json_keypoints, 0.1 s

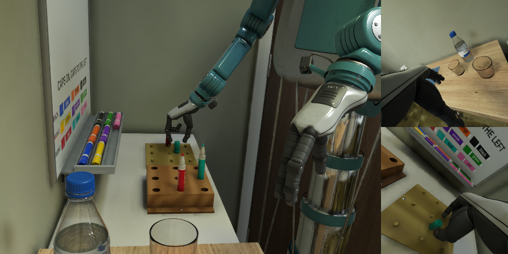R 199 -468 60, 0 -1 -100, 80 -60 0, 19, tips 15 22 124, 15 71 126, 6 43 74. L 458 201 256, 0 0 -100, -98 -20 0, 96, tips 15 12 123, 21 -106 124, 4 -106 125. Base. Camera 871 463 466, -59 -75 -30, -80 60 6
{"right": {"points": [198.8, -467.0, 179.7, 182.9, -456.2, 59.6, 214.5, -480.0, 59.8], "thumb": [15.2, 22.5, 124.3], "index": [15.1, 70.7, 125.8], "middle": [6.4, 43.2, 73.8]}, "left": {"points": [457.9, 201.3, 375.6, 401.2, 189.8, 255.5, 514.9, 212.8, 255.7], "thumb": [15.1, 12.0, 123.1], "index": [21.2, -105.6, 124.3], "middle": [4.1, -106.2, 125.3]}, "base": [0.0, 0.0, 0.000]}

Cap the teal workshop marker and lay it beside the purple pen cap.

{"right": {"points": [199.6, -467.4, 162.6, 186.6, -458.8, 42.5, 212.3, -478.2, 42.7], "thumb": [15.1, 26.3, 124.3], "index": [15.1, 63.7, 125.8], "middle": [6.3, 43.6, 73.6]}, "left": {"points": [458.0, 201.3, 375.5, 401.3, 189.8, 255.4, 515.0, 212.8, 255.6]}, "base": [-0.2, -0.1, 0.000]}
